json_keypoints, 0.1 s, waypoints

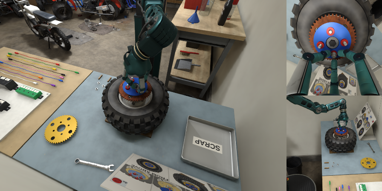R 591 78 222, -1 0 -100, -2 100 0, 23, tips 0 -20 152, 17 10 152, -17 10 152. Base. Camera 953 174 615, -63 -13 -77, -22 98 1
{"arm": {"points": [592.0, 77.6, 341.6, 591.6, 56.0, 221.6, 590.8, 99.2, 221.6], "thumb": [0.0, -19.7, 151.9], "index": [17.3, 10.0, 152.0], "middle": [-17.4, 10.1, 152.0]}, "base": [0.0, 0.0, 0.000]}

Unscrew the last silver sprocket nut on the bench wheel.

{"arm": {"points": [592.0, 77.6, 338.5, 591.7, 56.0, 218.5, 590.8, 99.4, 218.5], "thumb": [0.0, -19.0, 151.9], "index": [17.2, 9.5, 152.0], "middle": [-16.1, 9.3, 152.0]}, "base": [0.5, 0.0, 0.000]}
